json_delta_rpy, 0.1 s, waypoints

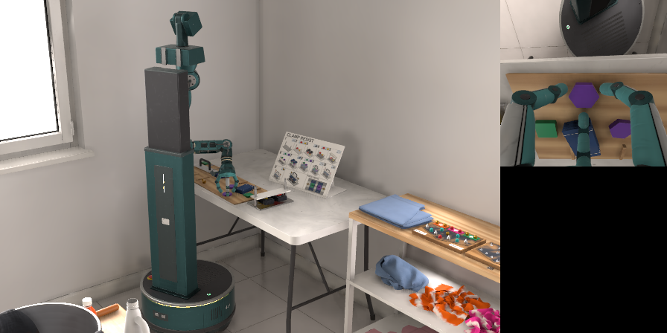R 137 -186 31, 0 0 -100, 83 56 -1, 59, tips 0 -37 152, 33 19 152, -33 19 153. Base. Camera -2678 -1930 1288, 82 47 -32, 49 -87 0

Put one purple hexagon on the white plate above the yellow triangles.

{"arm": {"position": {"x": -0.2, "y": 0.1, "z": -7.4}, "rotation": {"roll": 0.2, "pitch": 0.1, "yaw": 0.4}, "thumb": {"thumb_x": 0.0, "thumb_y": -0.4, "thumb_z": 0.5}, "index": {"index_x": 0.2, "index_y": -0.1, "index_z": 0.8}, "middle": {"middle_x": -0.6, "middle_y": -0.3, "middle_z": 0.1}}}
